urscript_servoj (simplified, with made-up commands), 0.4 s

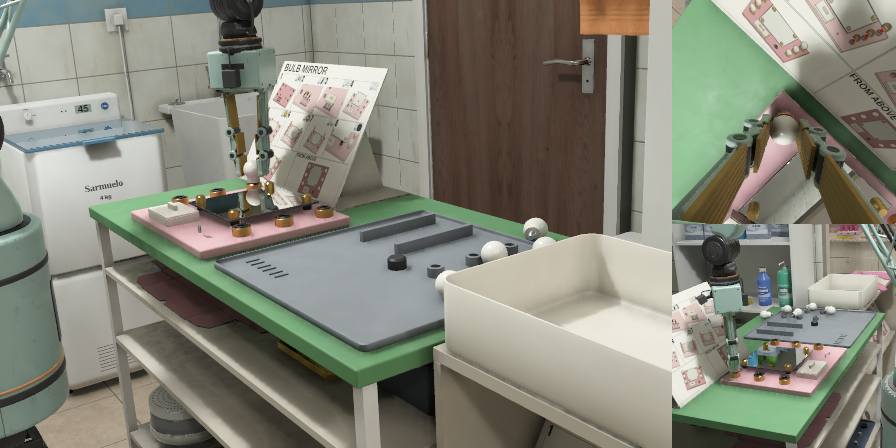R joints -2 25 128 -1 28 149, 599 23 77, 0 0 -100, 56 -83 0, 37. Torso joints 51. Base. Camera -170 -1557 430, 50 82 -27, 84 -54 -7
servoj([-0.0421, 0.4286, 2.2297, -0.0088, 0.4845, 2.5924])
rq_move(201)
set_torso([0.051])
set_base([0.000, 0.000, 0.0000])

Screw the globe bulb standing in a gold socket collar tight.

servoj([-0.0415, 0.4296, 2.2309, -0.0063, 0.4820, 2.9350])
rq_move(186)
set_base([0.000, 0.000, -0.0001])
